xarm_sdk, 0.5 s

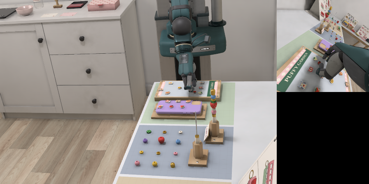R 591 51 31, 3 18 -98, 98 -19 -1, 9, tips 18 30 106, 18 65 108, 6 43 74. Camera 1908 85 733, -87 -16 -46, -11 99 -12
arm.set_servo_cartesian([590.8, 51.4, 31.1, -179.7, -10.5, 79.1])
arm.set_gripper_position(83)
arm.move_thumb(17.7, 29.7, 105.9)
arm.move_index(17.6, 64.8, 107.5)
arm.move_middle(6.3, 43.5, 74.2)

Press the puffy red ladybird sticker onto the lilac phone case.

arm.set_servo_cartesian([590.7, 54.4, 11.5, -179.7, -10.8, 78.9])
arm.set_gripper_position(85)
arm.move_thumb(17.7, 29.5, 106.0)
arm.move_index(17.6, 64.9, 107.6)
arm.move_middle(6.2, 43.3, 74.6)
